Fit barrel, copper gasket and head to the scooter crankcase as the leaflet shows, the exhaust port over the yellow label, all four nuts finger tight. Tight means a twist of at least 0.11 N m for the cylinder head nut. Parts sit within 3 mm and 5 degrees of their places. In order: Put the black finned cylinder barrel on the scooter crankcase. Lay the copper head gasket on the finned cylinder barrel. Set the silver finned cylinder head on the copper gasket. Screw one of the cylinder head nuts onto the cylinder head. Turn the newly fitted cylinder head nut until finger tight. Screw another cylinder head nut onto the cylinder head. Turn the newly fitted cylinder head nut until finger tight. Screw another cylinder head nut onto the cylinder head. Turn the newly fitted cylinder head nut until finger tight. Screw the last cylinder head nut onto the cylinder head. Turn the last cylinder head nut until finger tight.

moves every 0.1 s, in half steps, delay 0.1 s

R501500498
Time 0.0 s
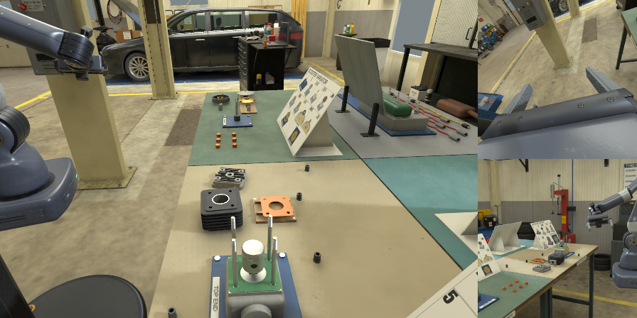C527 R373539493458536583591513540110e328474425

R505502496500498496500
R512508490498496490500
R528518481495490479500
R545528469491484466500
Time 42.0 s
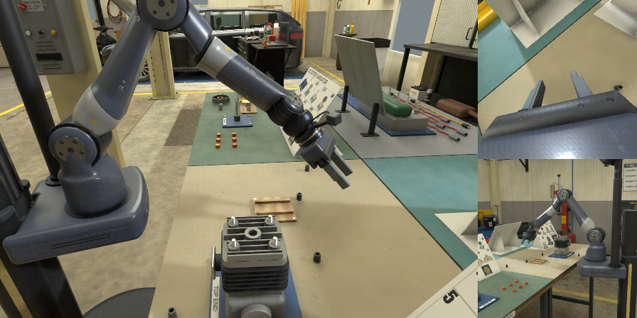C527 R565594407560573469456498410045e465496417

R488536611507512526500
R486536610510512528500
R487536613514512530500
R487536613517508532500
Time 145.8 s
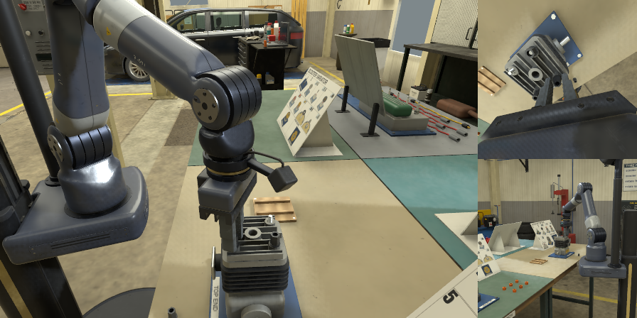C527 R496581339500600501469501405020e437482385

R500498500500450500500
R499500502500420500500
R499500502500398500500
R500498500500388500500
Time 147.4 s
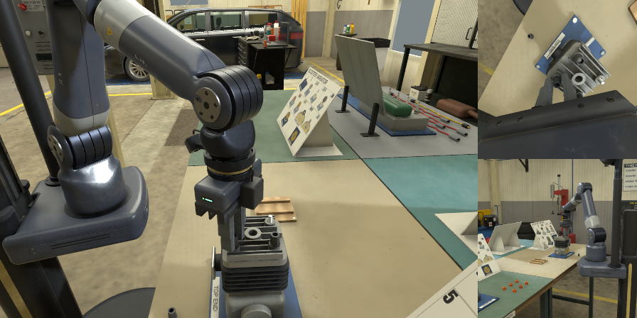C527 R496581339499600501530500595020e438482384

R500500500500386500500
R499498502500384500500
R499498502500386500500
R500498500501386498500
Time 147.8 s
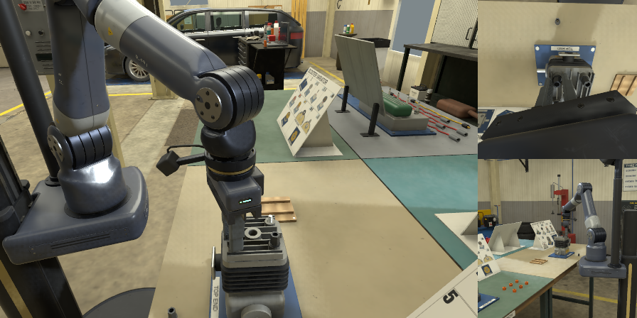C527 R496581339499600500446499584020e438482385

R498500499501384498500
R498500499500384500500
R499498502500390500500
R499498502500410500500
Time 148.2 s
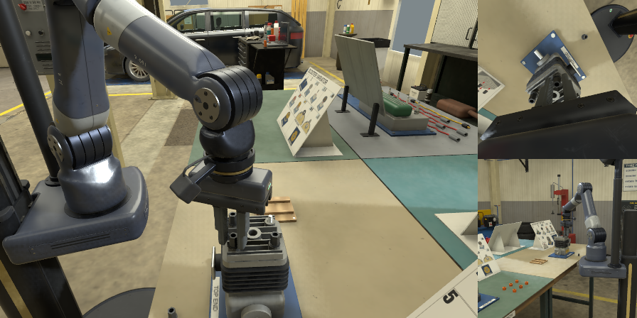C527 R496581339499600500400499506020e437482385

R500500500500438500488
R500500500500464500500
R499500502500486500500
hold
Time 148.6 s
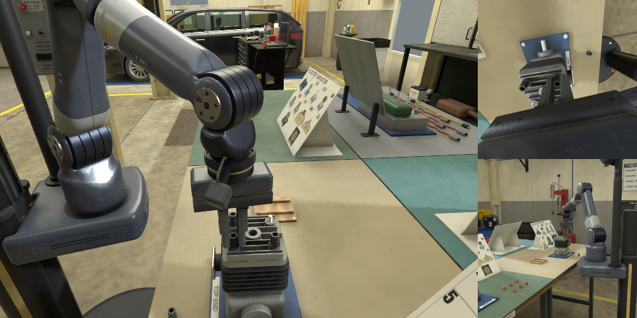C527 R496581339499600500402499482013e438482385

R497498501500500500500
hold
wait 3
R497498501500530500500
R497498501500562500500
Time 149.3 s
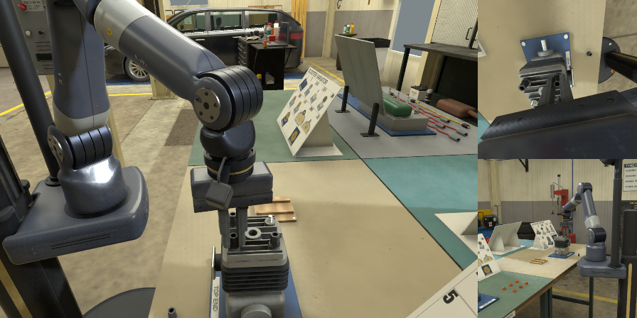C527 R496581339499600500400499498012e437482385

R497498501500588500500
R497500501500606500500
R497500501500614500500
R497500501499616502500
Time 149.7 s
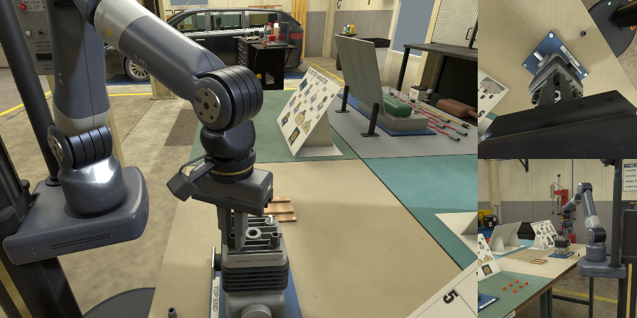C527 R496581339500600500421499561012e438482385

R497500501499616502500
R497500501500616500500
R496500503500616500500
R496500503500616500500
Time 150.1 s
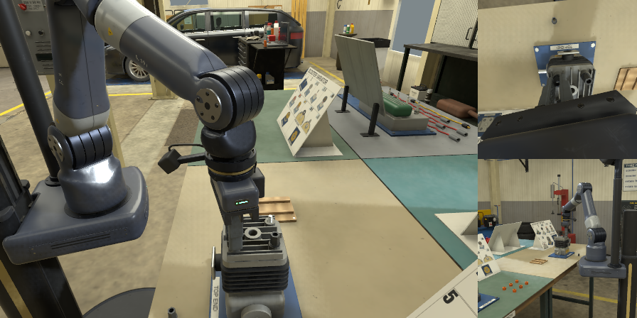C527 R496581339499600500496500600012e438482384

R496500503500616500500
R496500503500618500500
R496500503500616500500
R496500503502616501500
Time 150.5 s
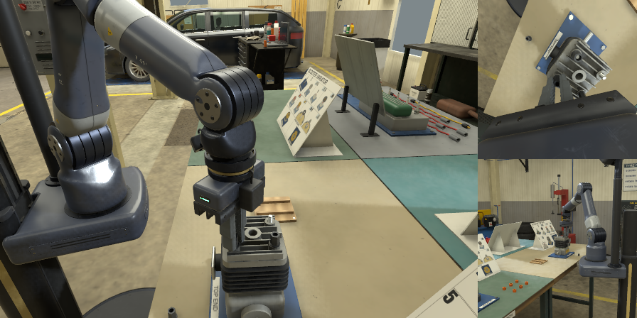C527 R496581339499600500574500567012e438482384

R496500503502618501500
R496500503500618500500
R498500504500616500500
R498500504500614500500
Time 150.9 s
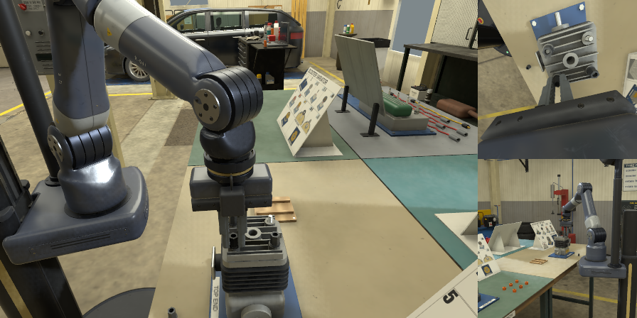C527 R496581339500600501599501486012e438482384

R498500504500618500500
R498500504500616500500
R498500504500614500500
R498500504500614500500
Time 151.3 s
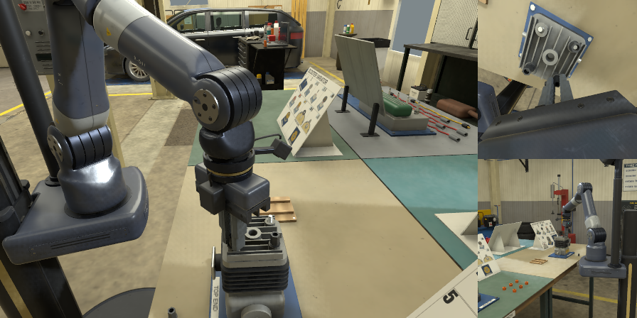C527 R496581339500600501552501415012e437482384

R498500504502616501500
R499500502502612501500
R499500502500586500500
R499500502499556502510
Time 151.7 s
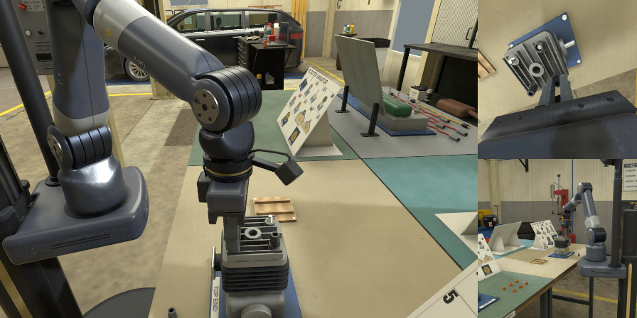C527 R496581339500600501473501404013e437482384

R499500502500526500508
R499498502500504500500
R497498501500478500500
R500498500500452500500
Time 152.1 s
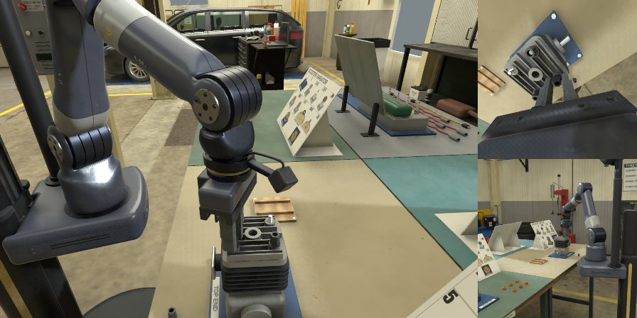C527 R496581339500600501477501403020e437482385

R500500500500420500500
R500500500500396500500
R499500502500388500500
R499498502500386500500
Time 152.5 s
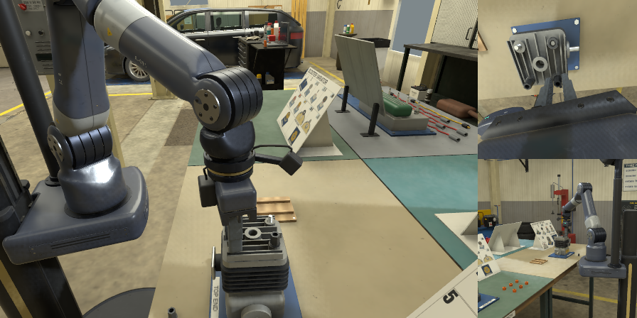C527 R496581339499600501541501409020e438482384

R500498500503384499500
R500498500503386499500
R498500499500384500500
R497500501500386500500
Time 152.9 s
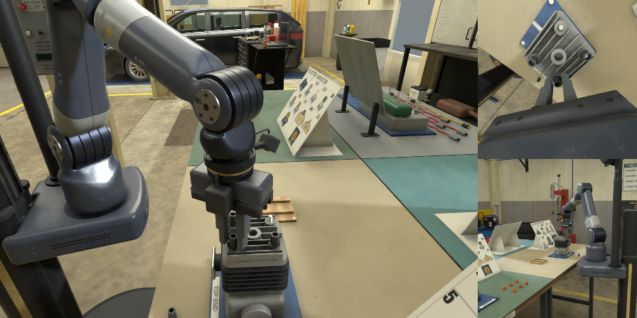C527 R496581339499600501597501474020e438482384

R499500502500386500500
R500500500500386500500
R500498500500384500500
R499498502500384500500
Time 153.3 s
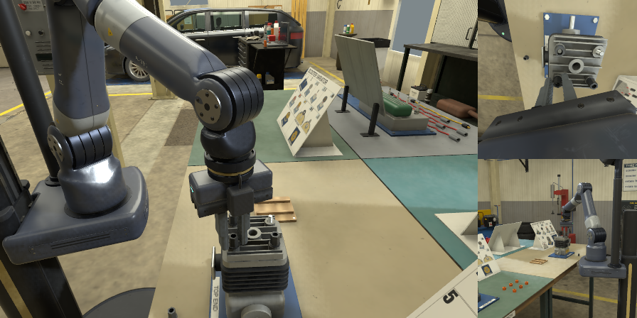C527 R496581339499600501582501557020e438482384

R499500502500384500500
R498500499502386501500
R498500499502386501500
R500498500501384498500
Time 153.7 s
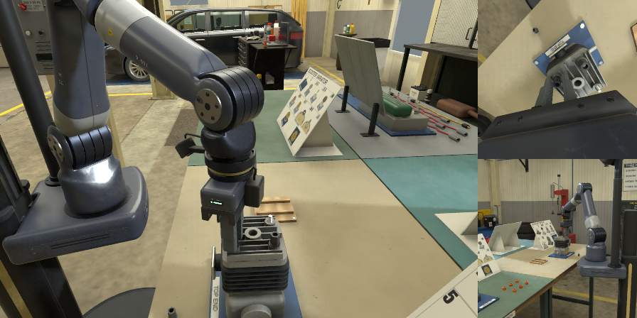C527 R496581339499600501497499600020e438482384

R499498502501386498500
R499500502500388500500
R500500500500386500500
R500500500500384500500
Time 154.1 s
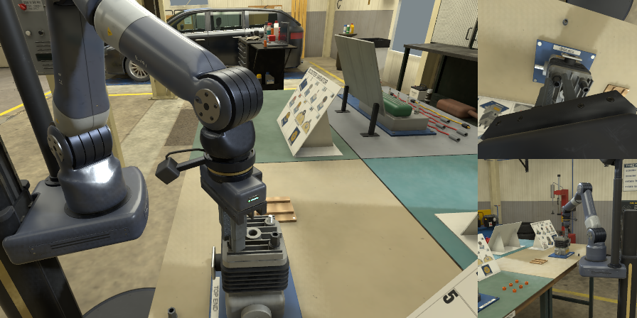C527 R496581339499600501421499562020e438482384

R497498501500386500500
R499498502500390500500
R500498500500410500500
R500500500500438500479
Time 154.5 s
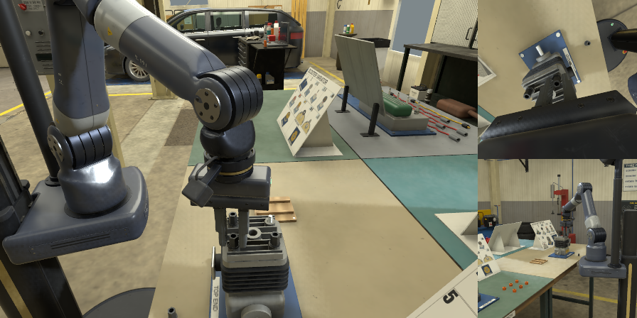C527 R496581339499600500400499498020e438482385

R497500501500466500500
R497500501500486500500
hold
hold
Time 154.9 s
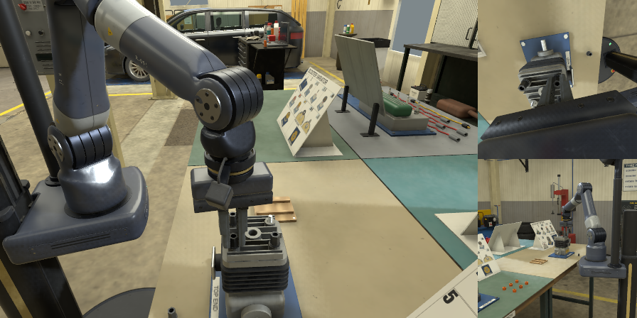C527 R496581339499600500402499482012e438482385

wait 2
R497500501500530500500
R497500501500562500500
R497500501500588500500
R497500501500608500500
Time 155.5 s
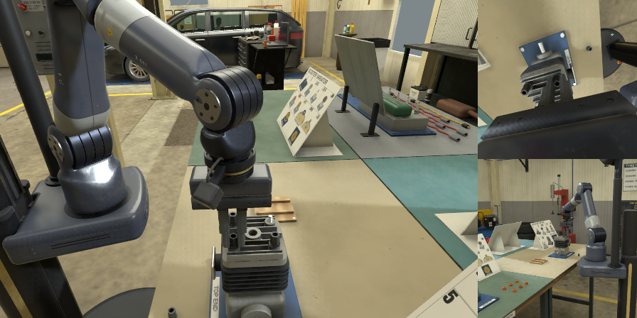C527 R496581339499600500403499523012e438482385

R497500501500616500500
R497500501500620500500
R497500501499620502500
R497500501499618502500
